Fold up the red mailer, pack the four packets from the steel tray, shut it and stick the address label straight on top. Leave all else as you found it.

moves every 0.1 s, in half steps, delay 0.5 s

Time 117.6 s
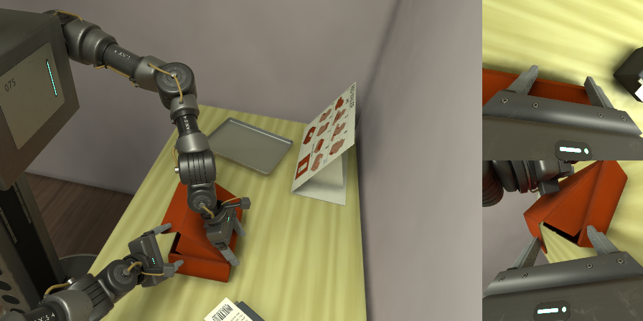C540 R474699400548540578539570440090e416634300 L517711407550586491481500402090e470621466

R522502496492500444500
R520500496490502446500e504542528
R512508498492502454500
R504516500494502464500
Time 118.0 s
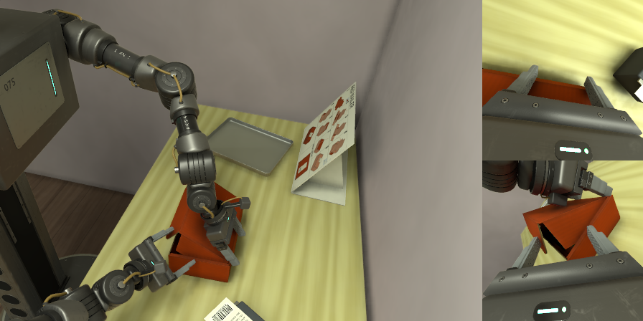C540 R480699399560524576563544436090e414643303 L517711407550586491482500402090e470621466

R496526502496502478500
R494528502498502490500
R496518502
hold
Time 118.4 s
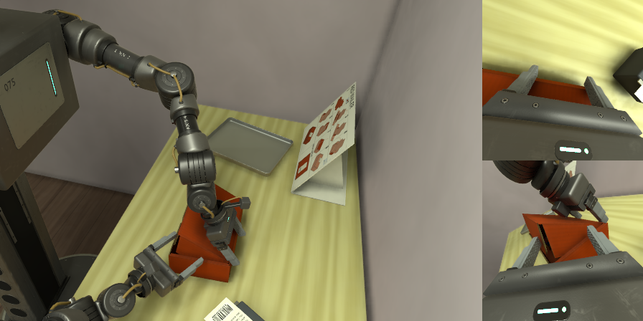C540 R483699399566504575574512434091e414652308 L517711407550586490482500402090e470621466

hold
R502500500500500500500
hold
L500502500
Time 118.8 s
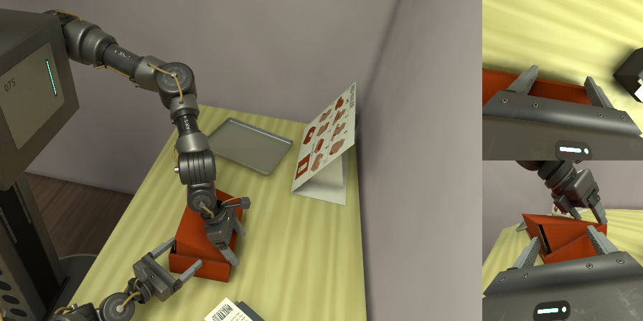C540 R482704399566497575575500434090e413660312 L517711407550586490482500402090e470621466

L500500500
L504486500
L508468500502498500500
L510456500
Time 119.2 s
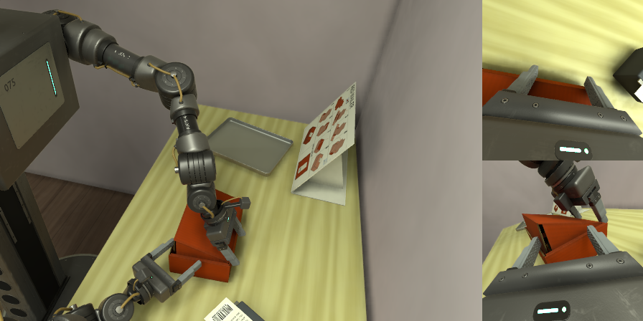C540 R482705399566496575575500434090e412660312 L517711407550586490482500402090e470621466

L504458502500496502500
L480468518500498510500
L452474532502500520500
L432476542504500528500
R500500502 L422474546506500532500e516466542
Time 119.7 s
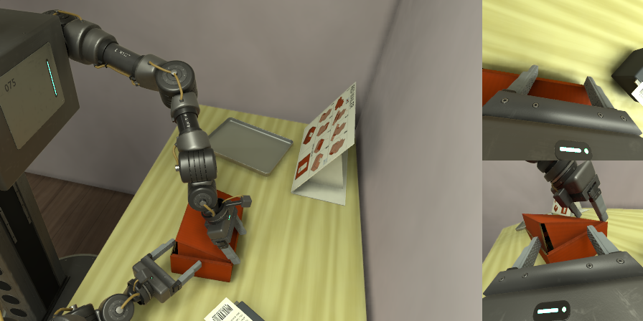C540 R482705399566497575575500434090e412660312 L518708407550586491482500402090e470619466

L418474546506500534500e514468540
L418472546506500534500e512464540
L420474548506500534500e510460538
L426480544506500530500e506458530
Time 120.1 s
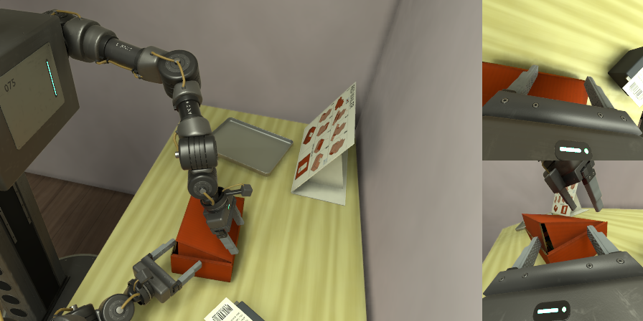C540 R482705399566497575575500434090e412660312 L514701410544590493483500401090e472613470

R500500500500498500500 L442502532504498520500e502474514
R498500498500496500500 L460528518502498512500
R490498498500496500500 L476538506
R482500494 L486540502
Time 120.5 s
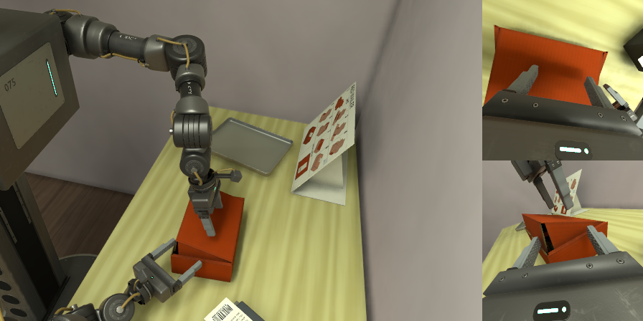C540 R482705399566497575575500434090e412660313 L497695420522597496483500401090e476606479

R480494468500500506500 L490536502
R482486436502500512500 L492534502
R486480414504502518500 L494532502
R488482412508506522500 L496530500
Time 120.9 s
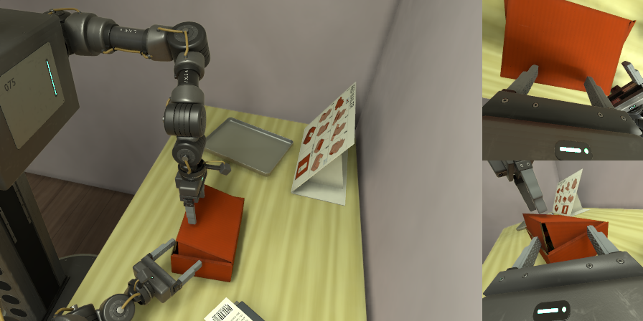C540 R482705399565496576576500435090e413660312 L485695427508600499484500401090e477601483

R498486438518520524500e466482472 L496528500
R508492466528534526460e474512496 L498522502500502500460
R512498480536542528460e478532508 L510484508502502508460e502496508
R514500482538544528460 L528446518502500514460
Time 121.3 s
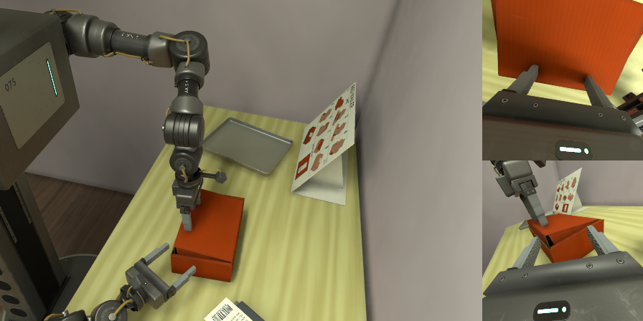C540 R478703392565499576576504435090e409656307 L483703428507600499484500401090e477607483

R516498482538542526500 L550446540502498510460
R516500484540540524460 L568468564500500504471
R516502486542540520462 L578482578
R518502488544540518500 L580484580500500500500
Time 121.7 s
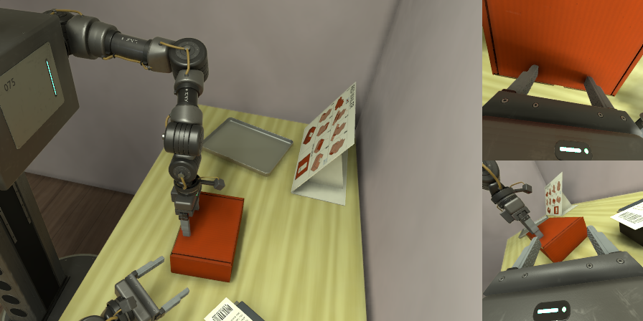C540 R477700378575502567564525427090e401651300 L482709428507600499484500401088e476611482

R520504490544540518500 L576484574
R520504490546540516500 L566486562
R522504490546540514500 L540492538
R524506492548538512500e484560558
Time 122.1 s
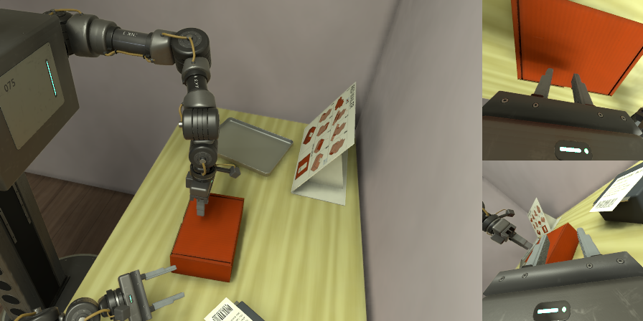C540 R480700374591502541533557425050e397659303 L492700435500600500484500401030e478606489

R526508494548538510500e476564566 L500500502
R526510494548540510500e478564576 L498500500
R530508496548540508500e486560586
R534512496546538506500e492556590
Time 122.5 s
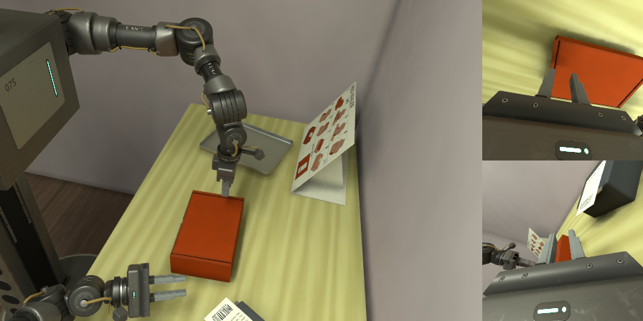C540 R485701371599505514504582443024e397669311 L508696451500600500484500401030e479603499

R534512496544536504500e496548592
R530512496538532504500e506534584
R518508498524520502500
hold
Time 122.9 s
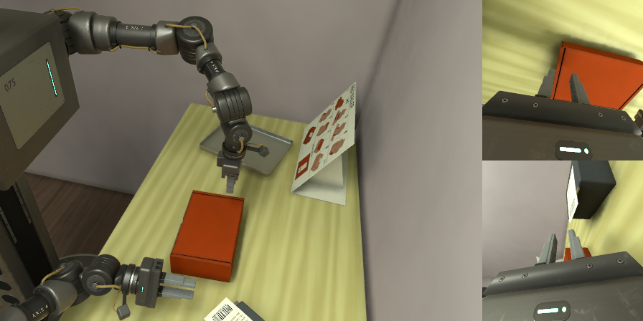C540 R490703370599512489485596477024e393682325 L510696452500600500484500401030e479602499

hold
hold
hold
hold
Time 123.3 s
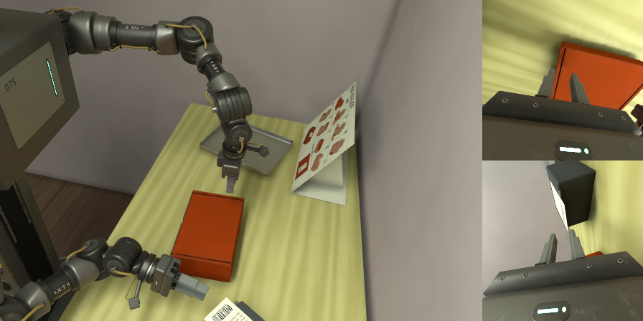C540 R497705369592523469481597513024e393692344 L510696452500600500484500401030e479602499

R516512484
R534524468
R540522462500500502500
R532510468
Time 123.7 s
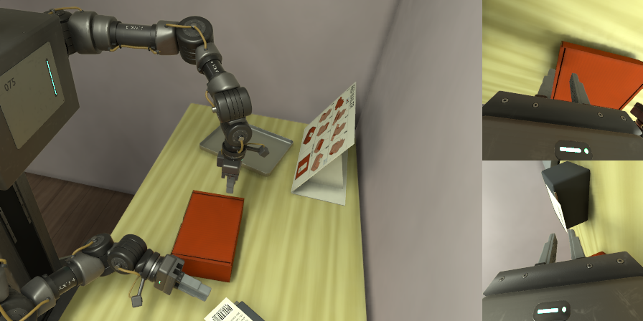C540 R498706369591524467481597517024e394692346 L510696452500600500484500401030e479602499

R518502480
R506500494500500500500
hold
R500500502500500500476
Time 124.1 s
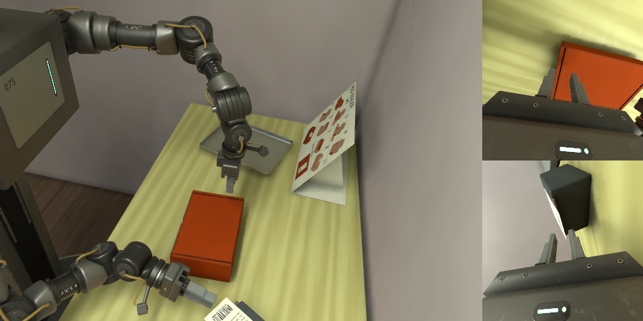C540 R502709364591524467481597517024e395691344 L510696452500600500484500401030e479602499

hold
hold
hold
hold
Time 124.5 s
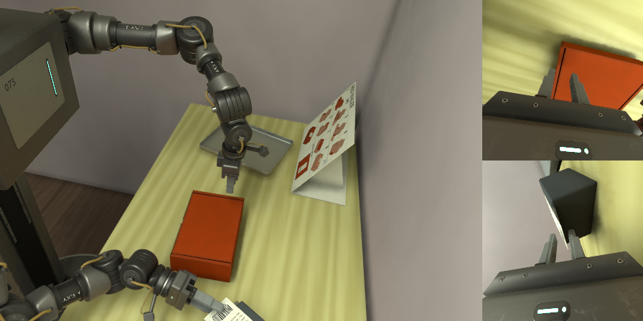C540 R506710361591524467481597517024e397689341 L510696452500600500484500401030e479602499

hold
R492490506
R486470512
R478444520
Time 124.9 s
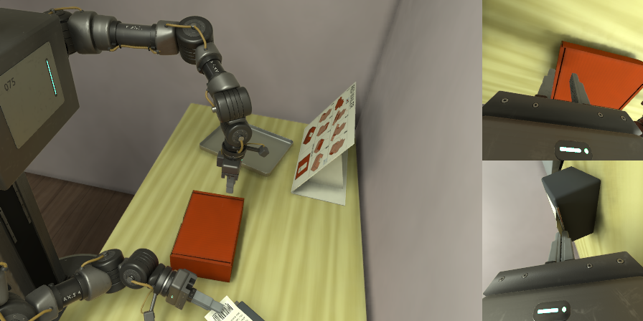C540 R506708361592523467482597517000e397689341 L510696452500600500484500401030e479602499

R468432532502498500500
R466434550500488498500
R470444570500474496500e496496488
R474458588500468496500e498498492
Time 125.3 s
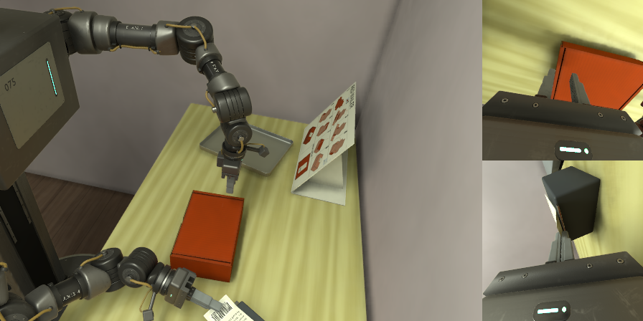C540 R505707362591524467481597517000e397690341 L510696452500600500484500401030e479603499

R476468604500468496500e502504510
R478478614500472498500e506510530
R480484618500474498500e508510538
R480492618500474498500e508512544
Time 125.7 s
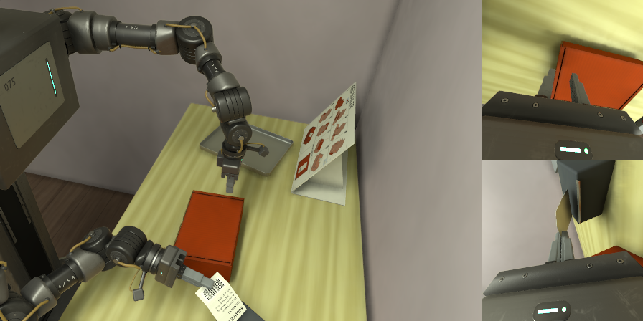C540 R499694370593524473480597516000e396690343 L510696453500600500484500401030e479602499

R482500614500476500500e510512544
R482510614500476502500
R482520610498474502500
R482542588498476504500
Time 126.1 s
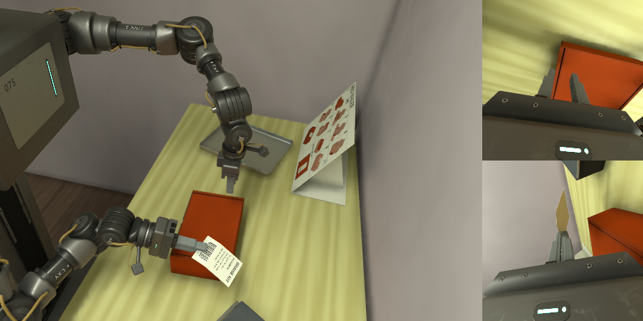C540 R494688392597522494479597512000e396691344 L510696452500600500484500401030e479602499

R486558556500480504500 L498500494
R488554528 L494502462
R488536508 L490504428
R488524500 L486506404
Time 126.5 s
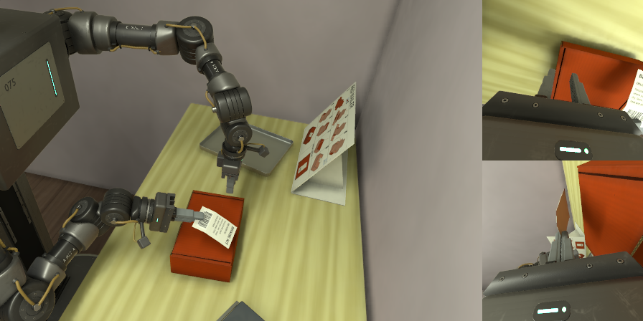C540 R491688417597522512477597508000e399694355 L510696452500600500484500401030e479603499

R490522498 L484510400500498500500
R492524498e498498492 L486526410
R492524500e498498494 L490538430
Re496500496 L494532458
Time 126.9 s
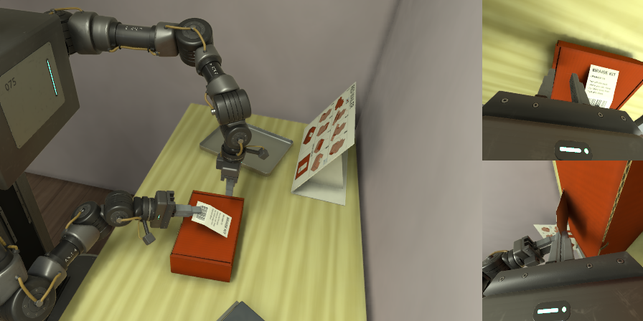C540 R488698428595524522475597504000e398694356 L509696447500600500484500401030e479603497

R498504500
hold
hold
hold
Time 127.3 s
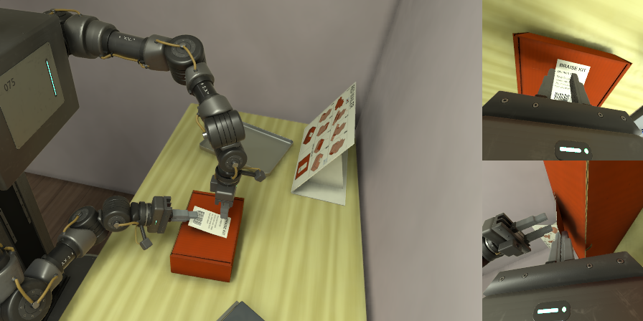C540 R486703428594524523475597504000e396695356 L506700428500600500485500401030e475607477

hold
hold
hold
L500512500
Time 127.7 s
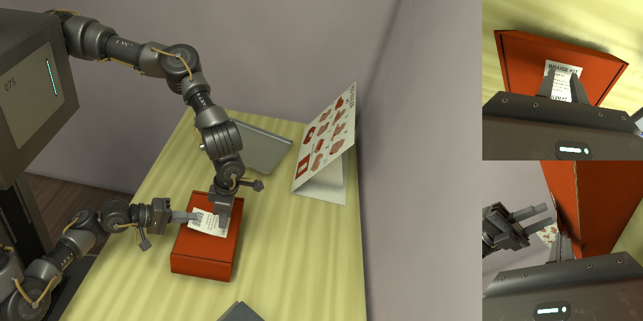C540 R485704428594524523475597504000e395695355 L505703425500600500485500401030e473611471

L500526500
L498532500
R500500500500498500514 L500530502
R500494500 L500518500
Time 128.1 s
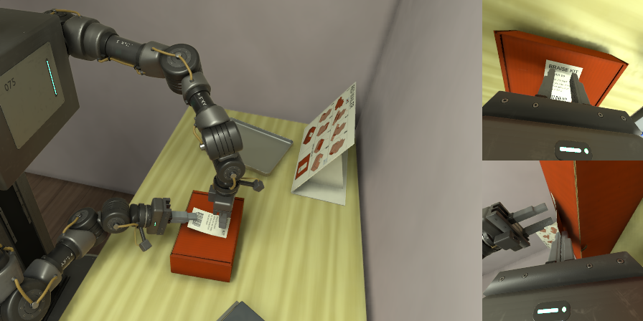C540 R485705428594524523474597504000e395695355 L505703424500600500484500401030e473611471

R500490502
R498492502
R494496502
R476492504
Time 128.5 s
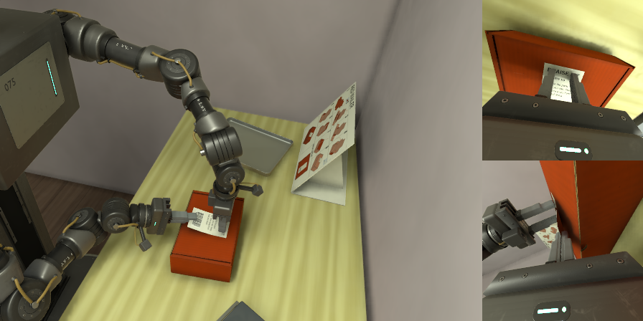C540 R486705428594524523474597504000e395695355 L505708424500600500484500401030e472614470

R460488502
R456486484
R466488458
R478490432500502500500
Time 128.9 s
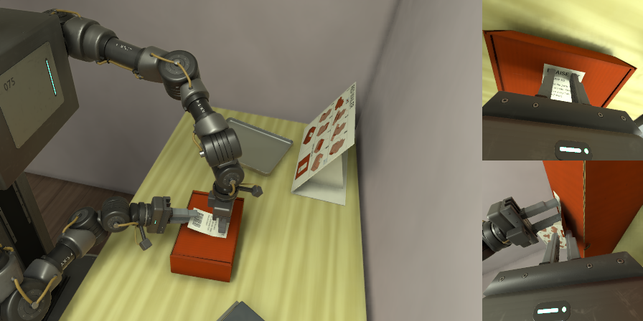C540 R485703428594524523474597504014e396694355 L505709424500600500485500401030e472615470

R486492416e486476416 L500508500
R494492408 L500498500
R502494404 L498486502
R512496406 L482482502
